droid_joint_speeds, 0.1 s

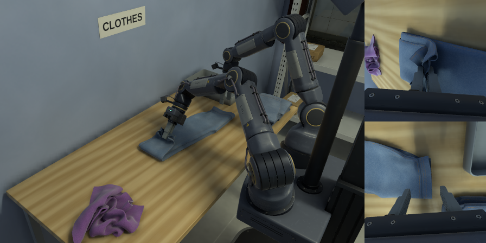R joints -20 33 -38 94 6 55 -16, 483 -277 91, 0 8 -100, 0 -100 -8, 59. L joints -46 80 -44 59 -12 78 28, 562 82 35, 0 67 -74, 0 -74 -67, 7. Torso joints 459. Base. Camera -137 951 842, 48 -68 -55, -80 -60 3

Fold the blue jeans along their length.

[0.00, 0.00, 0.00, 0.00, 0.00, 0.00, 0.00, 0.46, -0.02, 0.03, 0.02, -0.03, 0.01, 0.03, 0.04, 0.94, 0.000, 0.000, 0.000, 0.00]
